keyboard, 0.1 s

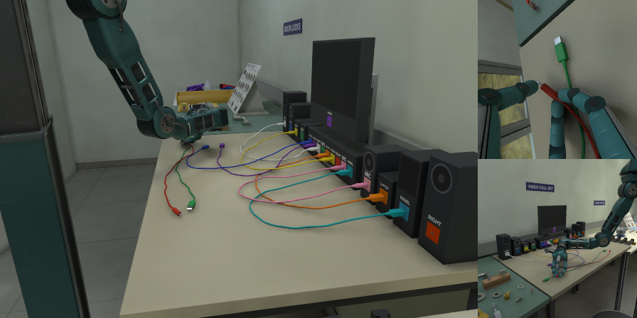R -222 341 1334, -48 72 51, 49 70 -52, 23, tips 0 -39 152, 9 5 154, -9 5 154. Base. Camera 1210, -1 30 95, 100 3 0

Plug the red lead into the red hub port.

> s1 i2 j3 x15
